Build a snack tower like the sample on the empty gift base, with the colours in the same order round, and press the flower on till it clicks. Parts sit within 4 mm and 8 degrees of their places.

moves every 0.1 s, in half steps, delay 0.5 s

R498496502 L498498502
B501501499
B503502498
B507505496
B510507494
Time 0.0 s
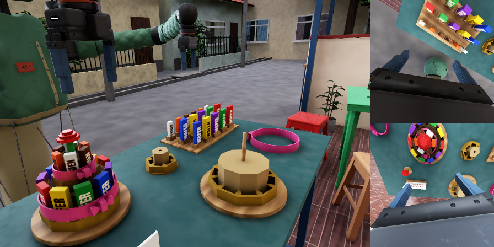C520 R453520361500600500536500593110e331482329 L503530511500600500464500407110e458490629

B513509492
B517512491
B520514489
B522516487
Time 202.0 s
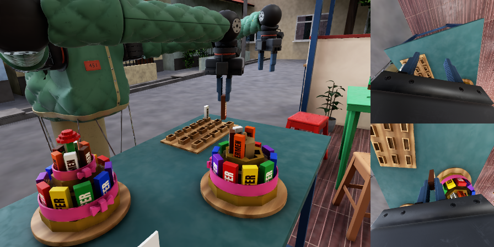C520 R531546423499600501594501465013e423488356 L588535506500600500537500407062e547497625

R525474417500492500500
R520488427500492500500
R516502442498490498500
R511524454498490498500
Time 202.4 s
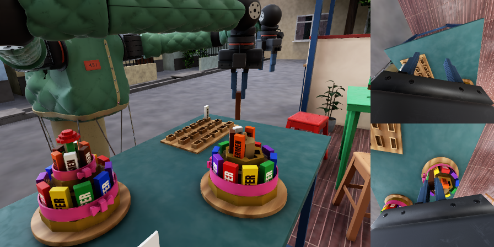C520 R537539402500600500596500473013e419485354 L588535506500600500537500407062e547496626

R507540469500492498500
R502548482500494500500
R499546492500494500500
R498540498
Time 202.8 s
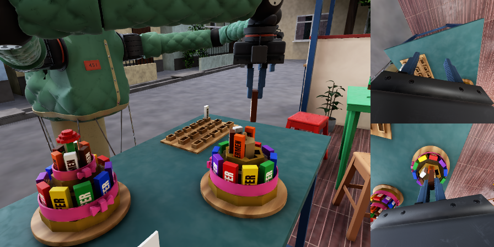C520 R542537386499600501598501479013e419486354 L588535506500600500537500407062e547496626

R496530500
R494520501
R492516501
R494508501
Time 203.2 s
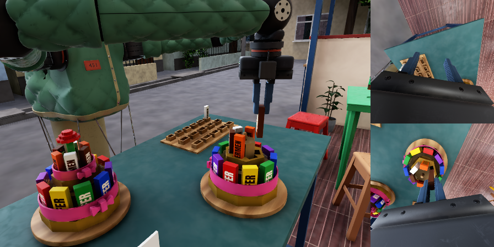C520 R544546382499600500599501485013e419491353 L588535506500600500537500407062e547496626

hold
hold
hold
hold
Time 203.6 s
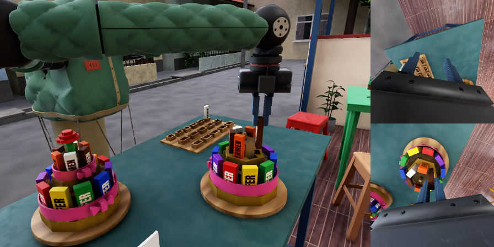C520 R543552382500600500599500485013e419494353 L588535506500600500537500407062e547496626

hold
R496498500496500500500
R494500499490502501500
R494504501490502501500e519494512
R496506500
R498506500
R498508498
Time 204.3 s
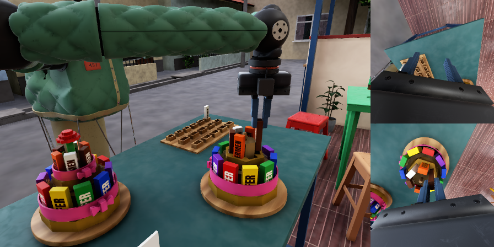C520 R543553382499600499599500485013e419494353 L588535506500600500537500407062e547496626

R496508498
R496506498
R496508498
R498508500
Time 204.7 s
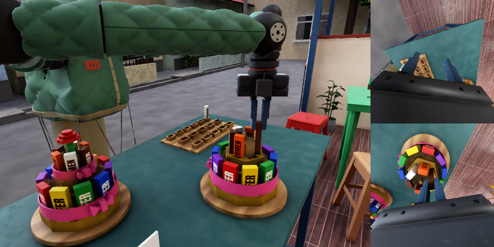C520 R543554382499600495599500484013e420493353 L588535507500600500537500407062e547496626

R498508500
R498506500
R496506500
R496506500
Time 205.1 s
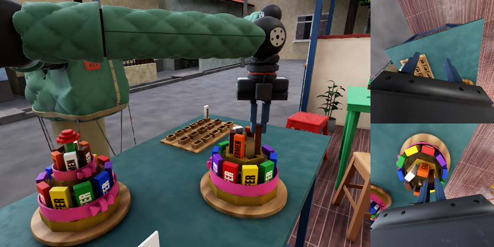C520 R543557382499600495599500484013e420494353 L588535506500600500537500407062e547496626

R496504498
hold
hold
hold
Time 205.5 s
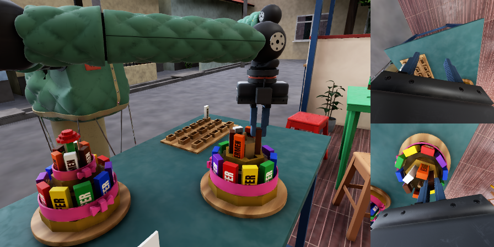C520 R543559382499600495599500484013e420495353 L588535506500600500537500407062e547496626

R498498500498500498510
hold
R496496500500500500500
hold
R498488500
